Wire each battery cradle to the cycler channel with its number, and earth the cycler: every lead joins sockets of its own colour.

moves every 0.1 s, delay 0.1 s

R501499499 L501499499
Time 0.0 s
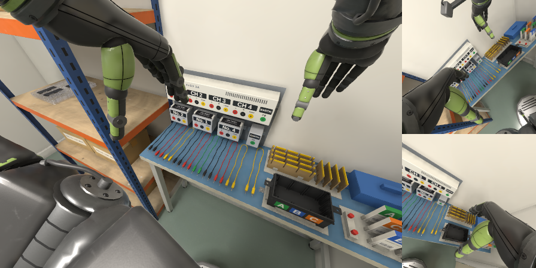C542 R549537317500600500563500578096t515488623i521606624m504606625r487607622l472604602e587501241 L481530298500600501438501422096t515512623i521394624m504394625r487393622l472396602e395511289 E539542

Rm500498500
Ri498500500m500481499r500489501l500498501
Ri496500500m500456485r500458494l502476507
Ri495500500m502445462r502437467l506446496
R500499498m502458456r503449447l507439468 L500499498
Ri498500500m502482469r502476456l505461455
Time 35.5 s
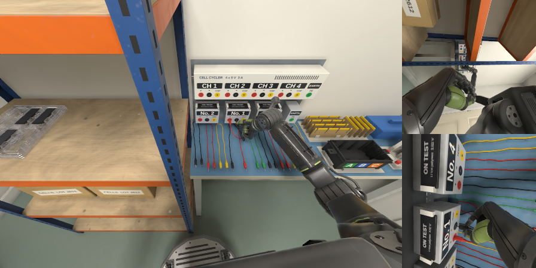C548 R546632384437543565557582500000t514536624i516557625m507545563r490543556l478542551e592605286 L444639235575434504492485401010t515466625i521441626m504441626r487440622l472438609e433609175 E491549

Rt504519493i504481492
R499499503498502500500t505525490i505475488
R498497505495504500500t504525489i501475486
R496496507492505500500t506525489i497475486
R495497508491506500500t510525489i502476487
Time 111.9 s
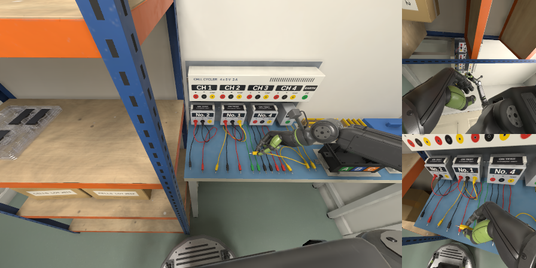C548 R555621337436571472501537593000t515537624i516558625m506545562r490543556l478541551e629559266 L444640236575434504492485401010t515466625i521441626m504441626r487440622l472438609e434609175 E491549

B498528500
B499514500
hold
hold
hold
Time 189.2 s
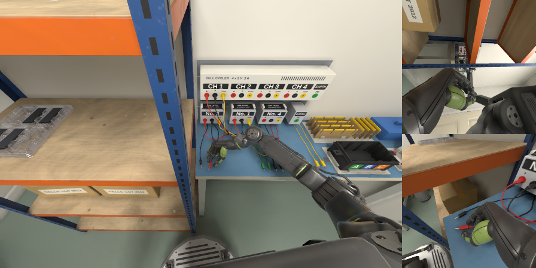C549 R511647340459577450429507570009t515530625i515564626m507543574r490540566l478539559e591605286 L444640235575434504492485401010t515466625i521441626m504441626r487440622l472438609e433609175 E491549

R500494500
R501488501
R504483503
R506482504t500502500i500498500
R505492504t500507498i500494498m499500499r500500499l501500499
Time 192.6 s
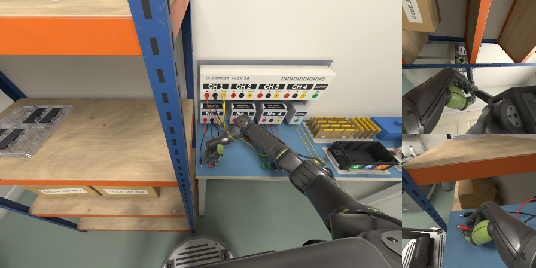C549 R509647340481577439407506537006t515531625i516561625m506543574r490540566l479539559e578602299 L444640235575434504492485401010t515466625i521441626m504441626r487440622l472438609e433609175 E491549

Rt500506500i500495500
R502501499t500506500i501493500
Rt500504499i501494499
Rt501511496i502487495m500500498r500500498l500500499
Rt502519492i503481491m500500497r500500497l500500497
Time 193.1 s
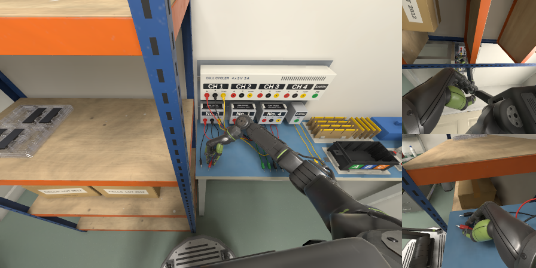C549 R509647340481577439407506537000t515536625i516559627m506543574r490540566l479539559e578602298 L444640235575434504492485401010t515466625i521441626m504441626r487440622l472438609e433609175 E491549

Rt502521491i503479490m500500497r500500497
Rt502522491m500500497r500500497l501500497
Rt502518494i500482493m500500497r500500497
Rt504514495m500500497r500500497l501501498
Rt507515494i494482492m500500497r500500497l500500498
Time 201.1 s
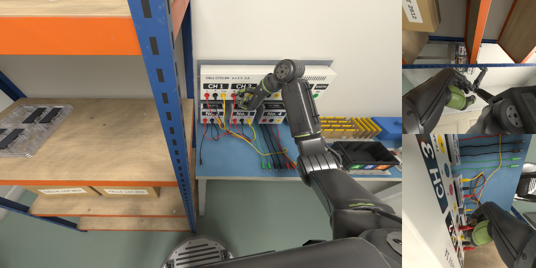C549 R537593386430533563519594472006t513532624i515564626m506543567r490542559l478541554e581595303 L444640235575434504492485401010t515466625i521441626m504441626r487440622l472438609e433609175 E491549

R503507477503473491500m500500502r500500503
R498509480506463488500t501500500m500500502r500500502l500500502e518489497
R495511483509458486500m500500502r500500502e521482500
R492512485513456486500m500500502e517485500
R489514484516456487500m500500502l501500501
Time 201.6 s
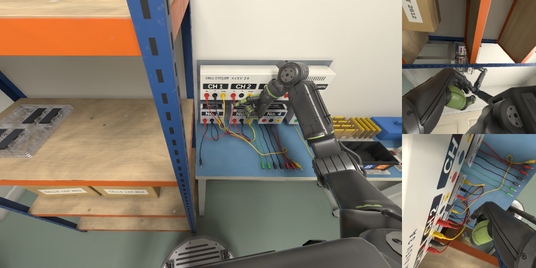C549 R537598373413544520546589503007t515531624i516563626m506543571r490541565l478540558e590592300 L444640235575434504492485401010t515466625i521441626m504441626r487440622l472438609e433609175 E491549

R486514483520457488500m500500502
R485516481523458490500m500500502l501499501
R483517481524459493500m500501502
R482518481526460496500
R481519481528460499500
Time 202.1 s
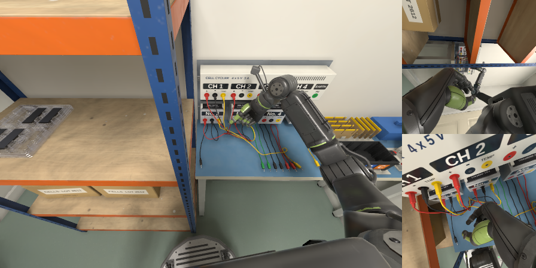C549 R529608362425562477532565569007t515531624i516563626m506543574r490541566l479539560e594593296 L444640235575434504492485401010t515466625i521441626m504441626r487440622l472438609e433609175 E491549

R480520481528461502500
R480520482528461505500
R480520483528462508500
R480521484527462512500
R479522485525461514500
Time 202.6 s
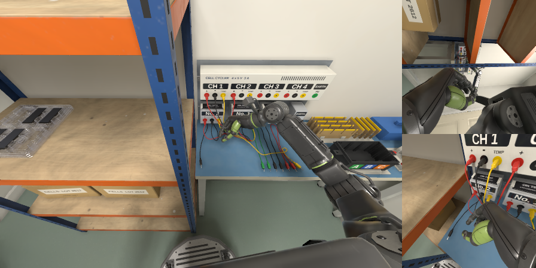C549 R519619352441573465468519593007t515531624i516563626m506544574r490541566l479539560e597600286 L444640235575434504492485401010t515466625i521441626m504441626r487440622l472438609e433609175 E491549

R478524487518459513500
R476524489511456510500
R475523492507454506500
R475521494505454503500
R479518496504460501500
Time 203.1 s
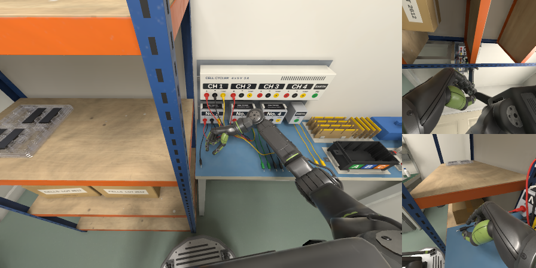C549 R508632345463573443410488543007t515531624i516563626m506544574r490541566l479539560e582605293 L444640235575434504492485401010t515466625i521441626m504441626r487440622l472438609e433609175 E491549

R483514498503467501500
R486512500502471500500
R487512502502480500500
R487513504501491500500
R492510503501498499500
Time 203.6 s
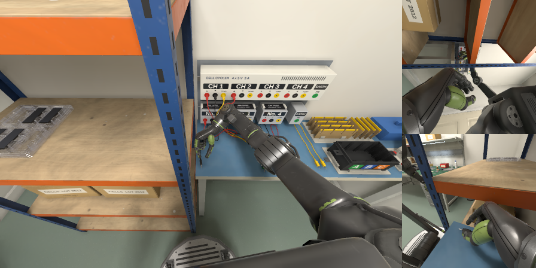C549 R500640344494576435401486492007t515531624i516563626m506544574r490541566l479539560e552592312 L444640235575434504492485401010t515466625i521441626m504441626r487440622l472438609e433609175 E491549

hold
hold
R502501500500500500500
hold
hold
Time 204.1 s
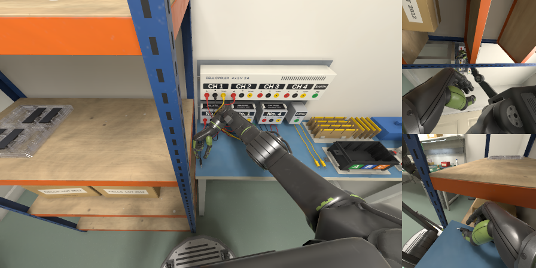C549 R498642344495576435401486491007t515531624i516563626m506544574r490541566l479539560e545588314 L444640235575434504492485401010t515466625i521441626m504441626r487440622l472438609e433609175 E491549

R500499500
R500500499500500498500
R498503497501499493500
R497507496501499488500
R497509498501500486500
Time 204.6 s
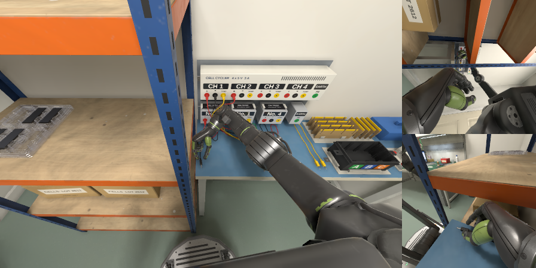C549 R498643344501577436401493490007t515531624i516563626m506544574r490541566l479539560e545588313 L444640235575434504492485401010t515466625i521441626m504441626r487440622l472438609e433609175 E491549

R498510500501500488500
R499509500501500493500
R500507500
hold
hold
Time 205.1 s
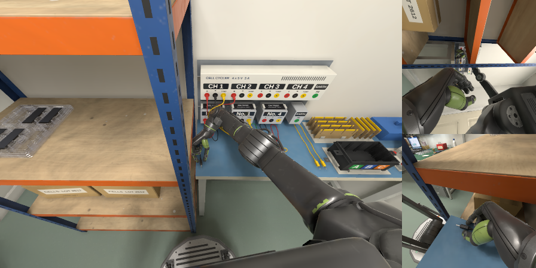C549 R498647343512576436401507490006t515531624i516562625m506544574r490541566l479539560e540586314 L444640235575434504492485401010t515466625i521441626m504441626r487440622l472438609e433609175 E491549

Ri499501500
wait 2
R502501500
R502500500t500505500i500496500
hold
Ri500495500
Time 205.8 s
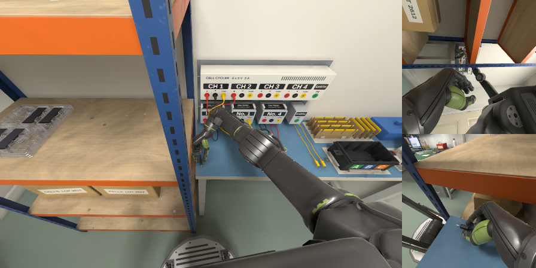C549 R498647343512576437401507490004t515533624i516561626m506544574r490541566l479539560e540586314 L444640235575434504492485401010t515466625i521441626m504441626r487440622l472438609e433609175 E491549

Rt500504500i500495500
Rt501506498i501494498m500500499l500500499
Rt501513496i502487495m500500497r500500497l500500498
Rt502520492i503481491l501500497
Rt502517494i503483493m500500497r500500497
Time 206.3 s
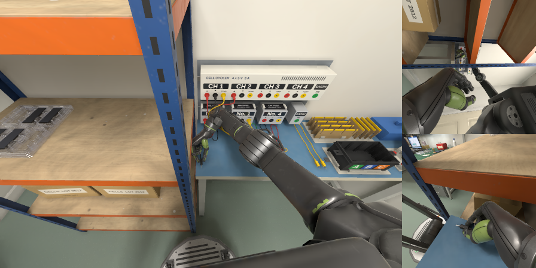C549 R498647343512576436401507490000t515536624i516557625m507544573r490541564l479539558e540586314 L444640235575434504492485401010t515466625i521441626m504441626r487440622l472438609e433609175 E491549

Rt502516494i503485494m500500497r500500497l501501497
Rt502509497i502491497m500500497r500500497
Rt501507498i501493498m500500497r500500497l500500498
Rm500500497r500500497l500500498
Rm500500497l500500498
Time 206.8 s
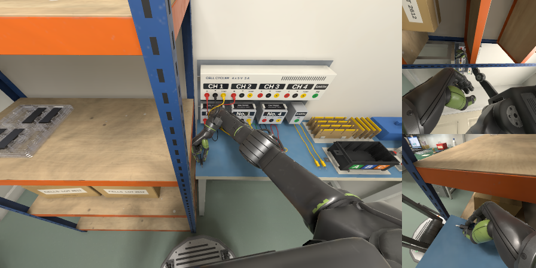C549 R498647343512576436401507490000t515536624i516558625m507544568r490540560l479539554e540586314 L444640235575434504492485401010t515466625i521441626m504441626r487440622l472438609e433609175 E491549

R501498498t501508497i501492497m500500497r500501497l500501498
R503492494m500500497
R505486490500502500500m500500497l500501499
R509483490500510501500m500501498r499501499l500501499
R511482491500518501500
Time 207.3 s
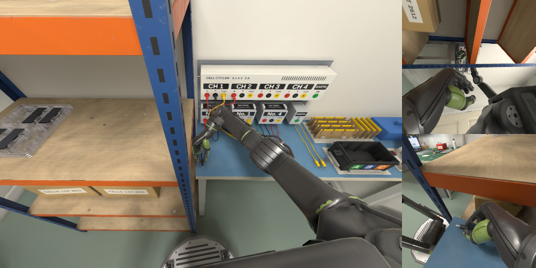C549 R499643341510577436401508493000t515536624i516557625m507544564r490541557l479541552e549592311 L444640235575434504492485401010t515466625i521441626m504441626r487440622l472438609e433609174 E491549

R514480492500524500500t501510497i501491497r499501499l500501499
R516477493500531500500t501508498i501493498r500501499e559518470
R519475496500538500500t501510497i501491497
R522473498500541501500t502511497i502488496
R523472501499542500500t502513496i503486495
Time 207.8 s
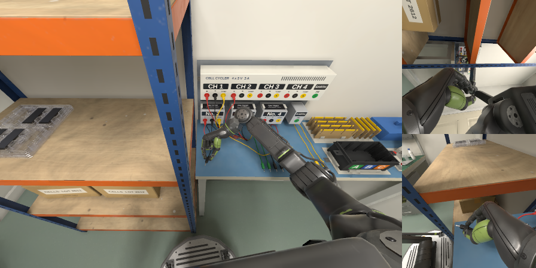C549 R507632338475577441412508547000t515537624i516558625m507545563r490543556l478542551e579603297 L444640235575434504492485401010t515466625i521441626m504441626r487440622l472438609e433609175 E491549

R522472504495541497500t502515495i503484494
R520474507490539493500t502513496i502487495
R519476510485537492500t502515495i502485494r500501500
R520477512482537492500t502517494i502483493
R521478514480537495500t503518493i503482492
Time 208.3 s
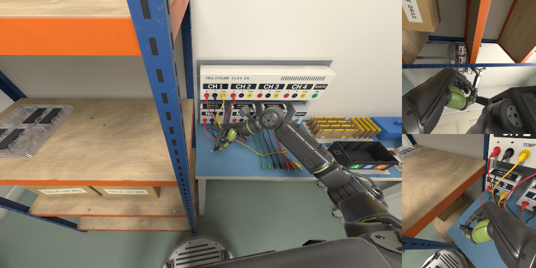C549 R517619343446574459466526591000t515537624i517557625m507545563r490543556l478542551e599600285 L444640236575434504492485401010t515466625i521441626m504441626r487440622l472438609e433609175 E491549

R522479516479537497500
R522480516479537500500t503515495i503485494
R522481517479537503500t502512496i500487495
R521482517480537506500t502506498i498493497m500500499
R520483518481536508500
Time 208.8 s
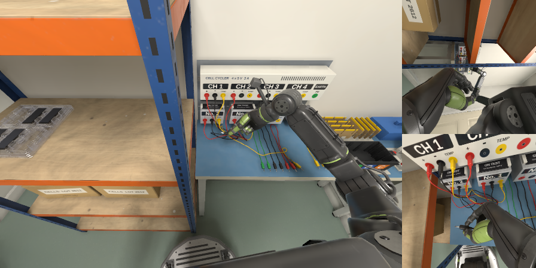C549 R528608352424561477526560576000t514537624i517557625m507545563r490543556l478542551e602595287 L444640235575434504492485401010t515466625i521441626m504441626r487440622l472438609e433609175 E491549

R519484518482536511500t503507498
R518486519483537513500
R516488518486537515500
R514489518488537517500
R512490518491536518500
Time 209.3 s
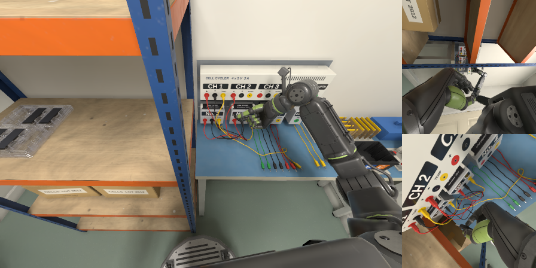C549 R538599363410539519543586527000t516536624i516558625m507545562r490543556l478542551e602595287 L444640235575434504492485401010t515466625i521441626m504441626r487440622l472438609e433609175 E491549

R511492519493535519500
R510494523496532518500
R509495527498526514500
R506497526499516508500
R503499522500506503500
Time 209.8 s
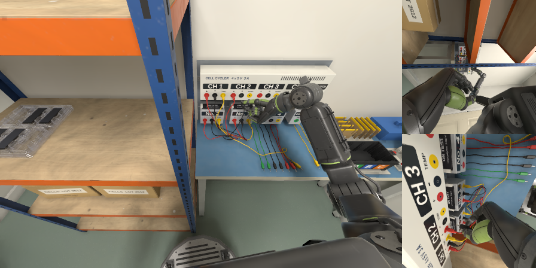C549 R544595375423518562523597500000t516536624i516558625m507545562r490543556l478542551e597601285 L444640236575434504492485401010t515466625i521441626m504441626r487440622l472438609e433609175 E491549

R501499513
R500500504t500508498
hold
hold
hold
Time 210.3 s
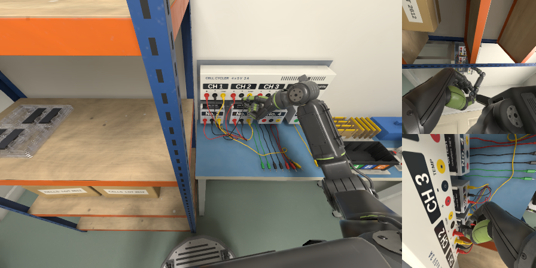C549 R545595381426516565521598499000t515536624i516558625m507545562r490543556l478542551e595601288 L444640235575434504492485401010t515466625i521441626m504441626r487440622l472438609e433609175 E491549

R499498503
R498498506
R498499507
R499499506
R500499505
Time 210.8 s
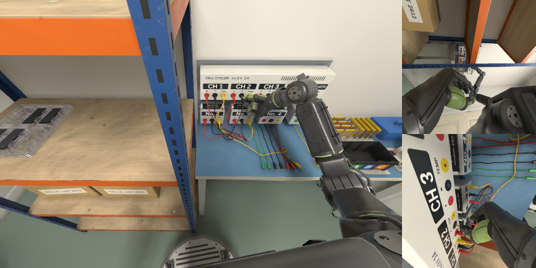C549 R545595383426516565521598499000t515536624i516558625m507545562r490543556l478542551e594600289 L444640235575434504492485401010t515466625i521441626m504441626r487440622l472438609e433609175 E491549

R500499505
hold
Rt502508497i501491497
Rt503510496i502489496m500500501
Rt502512496i502487496
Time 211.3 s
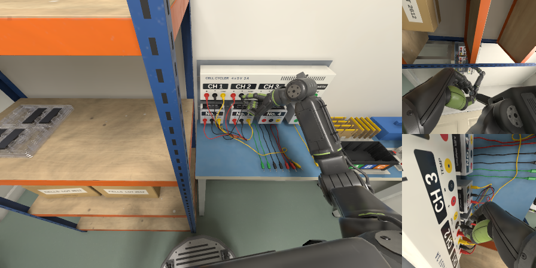C548 R545595385426516565521598499000t514537624i516558625m507545562r490543556l478542551e593599291 L444640236575434504492485401010t515466625i521441626m504441626r487440622l472438609e433609175 E491549

R499500502t503516494i503483493
R500499503499500500500t504523490i505476489
R500499505497501500500t504525489i505474488
R499498507494502500500
R498497509492502500500
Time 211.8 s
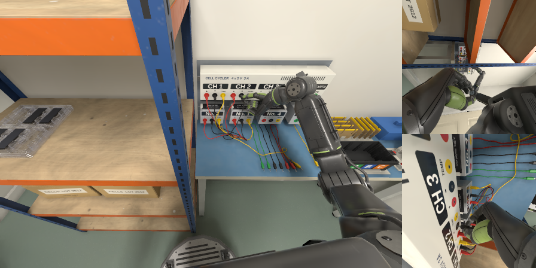C548 R545595385427518565521598496000t514538623i516558625m507545563r490543556l478542551e593599292 L444640236575434504492485401010t515466625i521441626m504441626r487440622l472438609e433609175 E491549

R497497510490502500500
R497497510489503500500
R496497511490503501500
R496497512492502501500t508522490i505473487
R497498511496502500500
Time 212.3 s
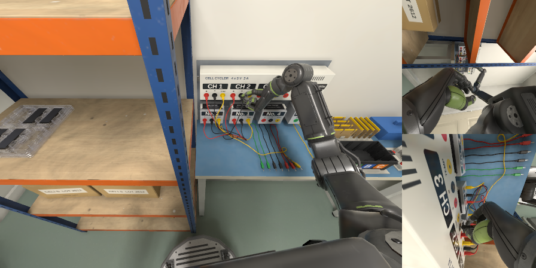C548 R544594388429530563520595477000t510540622i516559625m507545563r490543556l478542551e589593301 L444640236575434504492485401010t515466625i521441626m504441626r487440622l472438609e433609176 E491549

R499497510t508522490
R500498508
R500497507
hold
R498496507
R497497507t509520492
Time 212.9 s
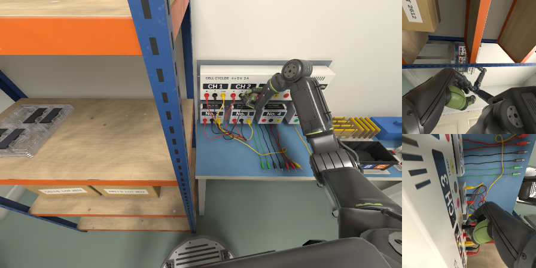C548 R545594389429532563520594474000t509541621i516559626m507545563r490543556l478542551e588591303 L444640236575434504492485401010t515466625i521441626m504441626r487440622l472438609e433609176 E491549

R496497507
hold
R496497507501500501500
hold
hold
R498499503t505510497i502485495
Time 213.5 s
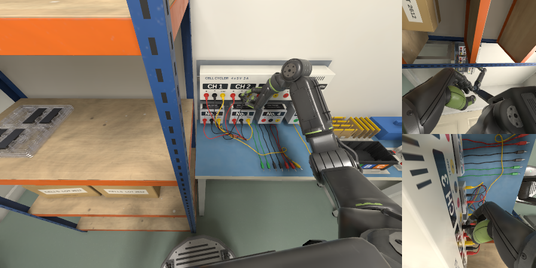C548 R544594390429532563520594474000t509542621i516560626m507545563r490543556l478542551e587591303 L444640236575434504492485401010t515466625i521441626m504441626r487440622l472438609e432609176 E491549

R500500500t500499500i500499500
R500500500t500499500i500502500
R499500500
R500499498
R502498496
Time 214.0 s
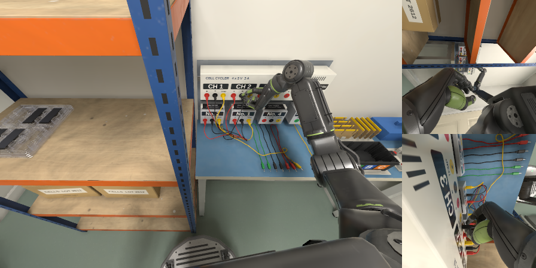C549 R545594388429531563519595475000t508540622i516562626m507545563r490543556l478542551e588592301 L444640235575434504492485401010t515466625i521441626m504441626r487440622l472438609e433609175 E491549

R507497490i500499500
R513496485500497498500
R515497483502484491500t501500500i500498500
R513498485506471484500t503496501m500499505r500500503l500499501
R510500485509463480500t504495502i499499500m500499504r500498506l501498505
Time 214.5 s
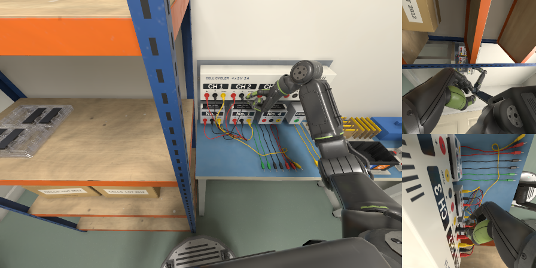C549 R549593383425535557527594478000t509540622i517561626m507545563r490543556l478542551e593591298 L444640235575434504492485401010t515466625i521441626m504441626r487440622l472438609e433609175 E491549

R508503484512460478500t504495502m500499507r500498504l500498504
R506506483517461478500t503497502m499500504r500498505l501499506
R504508481520461479500t502498501m499501504r500499504
R502511478523462481500m500500502r500499504l501500504
R500512477525463484500t501499500m500500502r500500502l500500502
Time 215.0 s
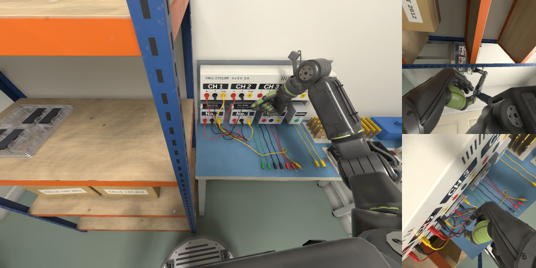C549 R553596372419558513558574533003t514534624i516561626m506544571r490541563l479539557e602586294 L444640235575434504492485401010t515466625i521441626m504441626r487440622l472438609e433609175 E491549

R499517473524461489500m500500502r500500502
R498522470520459494500m500500502r500500501
R496528468514458499500
R494531467508461501500
R494526472504476501500
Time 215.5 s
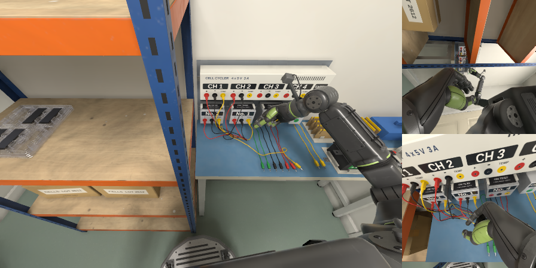C548 R553608356431571484522541589004t515533624i516561626m506544574r490540566l479539559e614588277 L444640236575434504492485401010t515466625i521441626m504441626r487440622l472438609e433609175 E491549

R495518480501491500500
R497510489
hold
hold
hold
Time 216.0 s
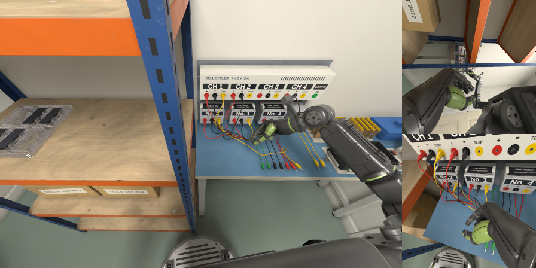C548 R552616347435571472502538593004t515533624i516561626m506544574r490540566l479539559e616589270 L444640236575434504492485401010t515466625i521441626m504441626r487440622l472438609e433609175 E491549

hold
hold
R498500501
hold
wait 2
B500497499
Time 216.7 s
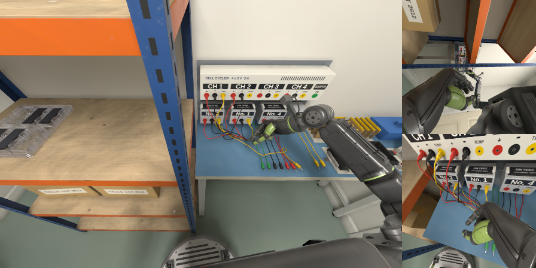C549 R552617347435571472502538593004t515533624i516561626m506544574r490540566l479539559e616590270 L444640236575434504492485401010t515466625i521441626m504441626r487440622l472438609e433609175 E491549

B502488495
B504476489
B506464484
B507454480
R504501502 B508447477
